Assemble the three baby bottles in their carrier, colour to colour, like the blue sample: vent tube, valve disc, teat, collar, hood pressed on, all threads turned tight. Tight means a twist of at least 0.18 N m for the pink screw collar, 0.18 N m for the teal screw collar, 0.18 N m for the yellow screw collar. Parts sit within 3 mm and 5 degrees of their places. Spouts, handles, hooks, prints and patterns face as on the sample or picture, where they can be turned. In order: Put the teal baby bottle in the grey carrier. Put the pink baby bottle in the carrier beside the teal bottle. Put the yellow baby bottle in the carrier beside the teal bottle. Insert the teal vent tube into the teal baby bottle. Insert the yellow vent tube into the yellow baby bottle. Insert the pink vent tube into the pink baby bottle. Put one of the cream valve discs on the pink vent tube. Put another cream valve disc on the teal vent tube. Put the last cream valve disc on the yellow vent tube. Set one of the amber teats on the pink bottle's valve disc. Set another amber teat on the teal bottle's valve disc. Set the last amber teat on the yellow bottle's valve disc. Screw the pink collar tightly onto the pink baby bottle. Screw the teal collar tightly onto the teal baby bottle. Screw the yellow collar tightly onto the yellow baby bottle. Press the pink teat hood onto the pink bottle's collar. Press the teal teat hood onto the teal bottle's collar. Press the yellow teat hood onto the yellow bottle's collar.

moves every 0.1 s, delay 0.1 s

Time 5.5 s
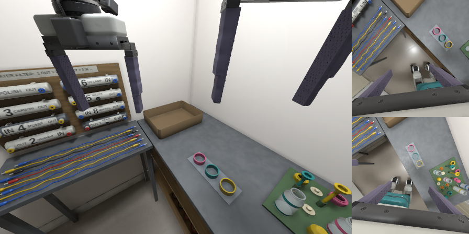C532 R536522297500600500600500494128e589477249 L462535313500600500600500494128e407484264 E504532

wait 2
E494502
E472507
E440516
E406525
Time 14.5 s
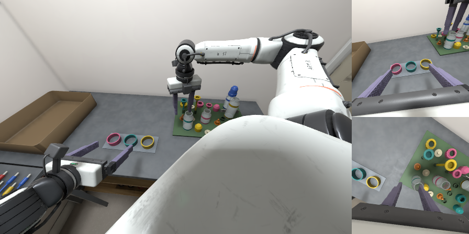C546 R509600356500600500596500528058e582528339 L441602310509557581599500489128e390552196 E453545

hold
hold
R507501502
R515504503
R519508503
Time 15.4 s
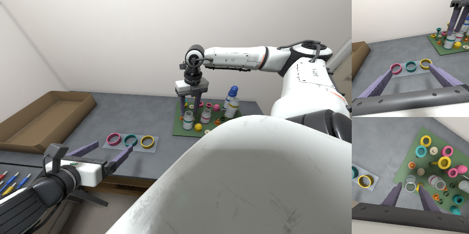C546 R517605357499600500596501529058e589533336 L441602310509557581599500489128e390552196 E453545

hold
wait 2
R500500500500500500475
hold
hold
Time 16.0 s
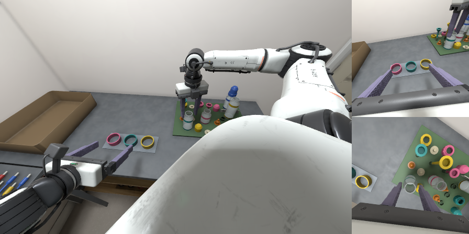C546 R517606357500600500596500529058e589534336 L441602310509557581599500489128e390552196 E453545

hold
hold
hold
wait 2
R498492500500500500505
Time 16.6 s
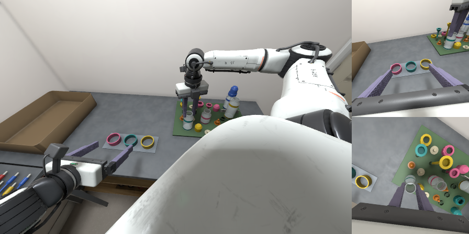C546 R517606357500600500596500529037e589534336 L441602310509557581599500489128e390552196 E453545

R495485499
R483482495500498500500e488495508
R470484490500496500500e476487513
R460490486500494500500
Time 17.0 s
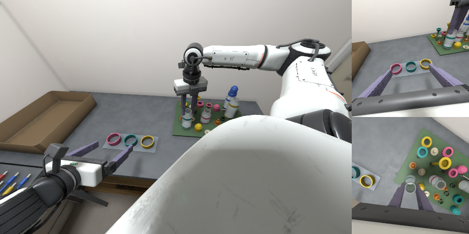C546 R512600356500600500595500531037e583530339 L441602310509557581599500489128e390552196 E453545

R454493486500494500500
R453497485500494500500
R452499484500493501500
R452499484500493501500
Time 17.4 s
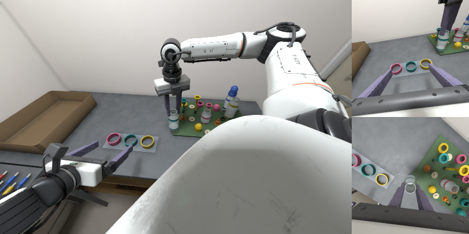C546 R492598349500600500592499539037e564522345 L441602310509557581599500490128e390551196 E453545

R452499485500494501500e453487505
R452499485500494501500e453488502
R452499485500493501500e453491499
R453500484500493501500
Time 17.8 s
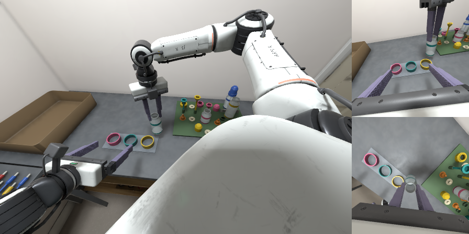C546 R471597342500600500588500548037e543517346 L441602310509557581599500490128e390551196 E453545

R453500484500494501500
R454500485500494501500
R458502487500494501500
R468504490500496501500
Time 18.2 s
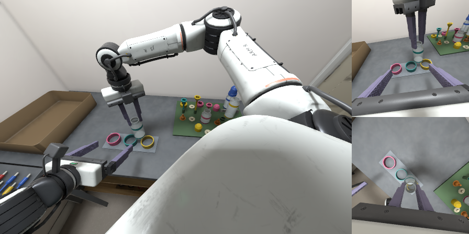C546 R453597336500600500583500556037e527517344 L441601310509557581599500490128e390551196 E453545

R479505493500497500500
R490503496
hold
R500500501500500501500
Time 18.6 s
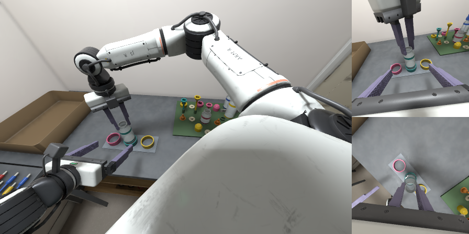C546 R443599332500600500580500560037e517519340 L441601310509557581599500490128e390551196 E453545

hold
hold
hold
hold
R501504500
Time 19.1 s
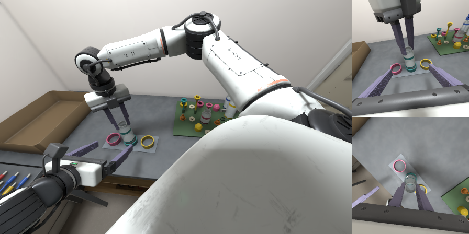C546 R443599332499600500580501560037e517519341 L441601310509557581599500489128e390551196 E453545

R502510500501500500500
R502513500
R500513500
R500513500
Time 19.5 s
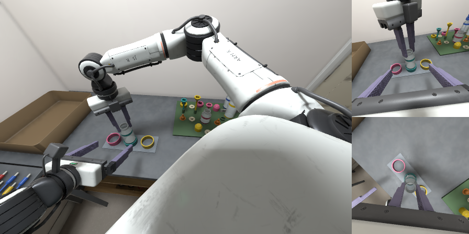C546 R444604332499600500580500560037e517521341 L441601310509557581599500489128e390551196 E453545

R500511500
R500507500
hold
hold
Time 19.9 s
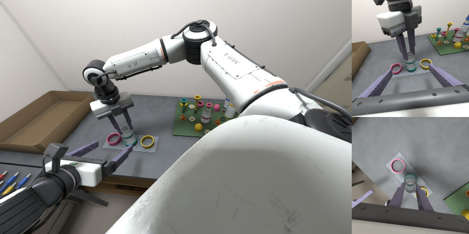C546 R444607332499600500580500560037e517523341 L441601310509557581599500489128e390551196 E453545

R500500500500500500515
hold
hold
hold
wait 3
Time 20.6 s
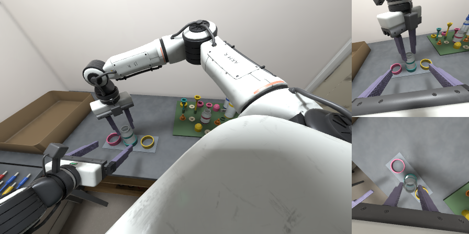C546 R444607332499600500580500560052e517523341 L441601310509557581599500489128e390551196 E453545

hold
R501491500500500500506
R504483502e505490500
R516481506e517486503
R530485510
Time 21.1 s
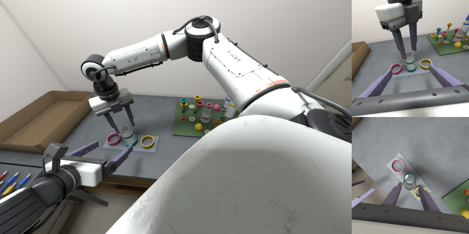C546 R447602334499600501580500560058e520519342 L441602310509557582599500489128e390551196 E453545

R542491515
R548496517
R550500518
R550502518
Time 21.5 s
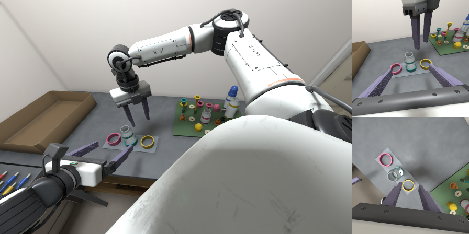C546 R466599341499600501580501560058e541519346 L441602310509557581599500489128e390551196 E453545

R551503518
R551503518e550508497
R550502518e548507493
R550502518
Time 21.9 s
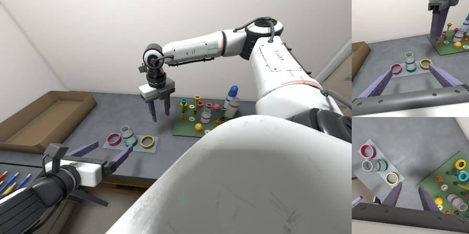C546 R488601349499600501580501560058e564523345 L441602310509557582599500489128e390552196 E453545

R551503517
R550503518
R550503518
R550503518
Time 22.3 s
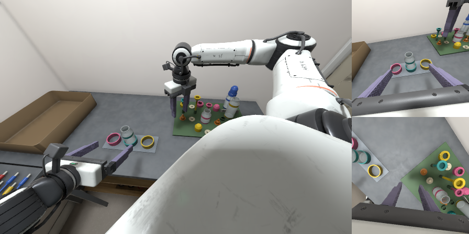C546 R508602356499600500580501560058e579529341 L441602310509557581599500489128e390551196 E453545

R550502518
R550502518
R549504518
R546505517
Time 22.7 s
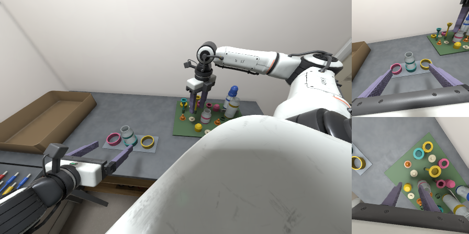C546 R530603364499600500580501560058e596538331 L441602310509557581599500489128e390551196 E453545

R536506512
R523506508e509511489
R511505504
hold
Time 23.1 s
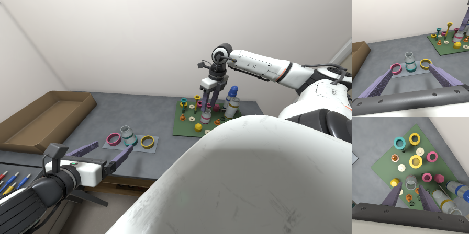C546 R543605369499600500580501560058e603544323 L441602310509557581599500489128e390552196 E453545

hold
hold
hold
R500507500500499500500
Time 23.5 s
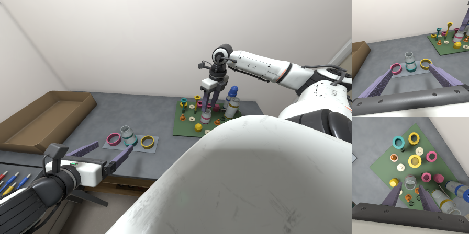C546 R543606369500600501580500560058e603545323 L441602310509557581599500489128e390552196 E453545

R500514500
R500516500
R500514500
R500508500
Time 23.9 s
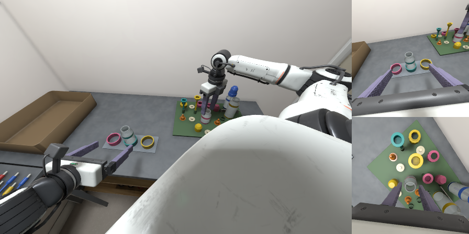C546 R543612369500600500580500560058e603545323 L441602310509557581599500489128e390552196 E453545

hold
R500500500
hold
R500500500500500500475
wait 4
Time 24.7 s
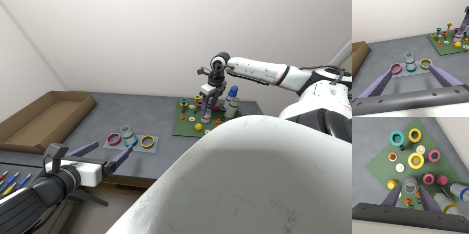C546 R543612369500600501580500560041e603545323 L441602310509557581599500489128e390552196 E453545

hold
hold
hold
R499491500500500500495
R498480500
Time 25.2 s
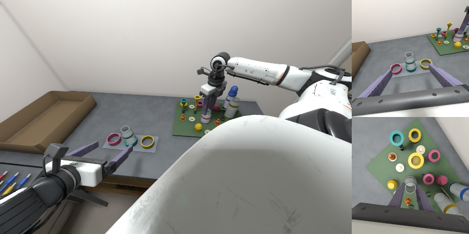C546 R544612369500600500580500560037e603545323 L441602310509557581599500489128e390552196 E453545

R492467500
R484460500
R470467500
R458480500
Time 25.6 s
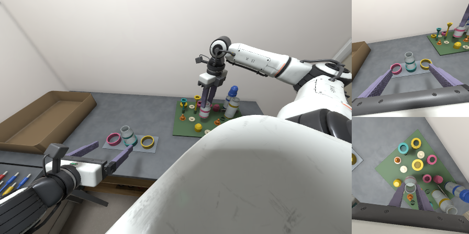C546 R536596369499600501580500560037e599540328 L441602310509557581599500490128e390552196 E453545

R451493500
R448501500
R447504500e462477522
R446504499
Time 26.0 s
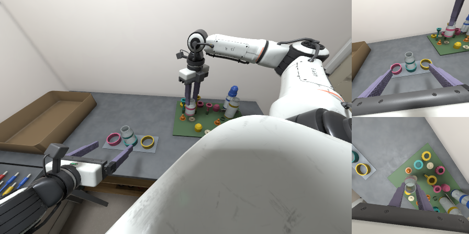C546 R517595369500600500580500560037e587533337 L441602310509557581599500490128e390552196 E453545

R446503500
R447505499
R447505499
R447504499
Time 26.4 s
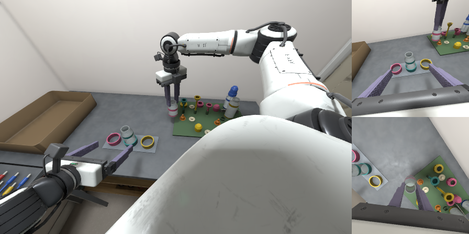C546 R490597368500600500580500560037e562524346 L441602310509557581599500490128e390552196 E453545

R446504498e449492505
R447504496e449494502
R447504494e450499499
R448504492e450502496
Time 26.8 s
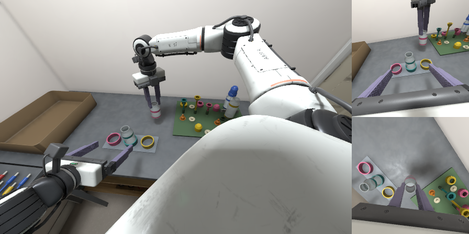C546 R470599366500600500580500560037e545522347 L441602310509557581599500490128e390552196 E453545

R448504489e450502492
R449504486
R451504481
R453504476
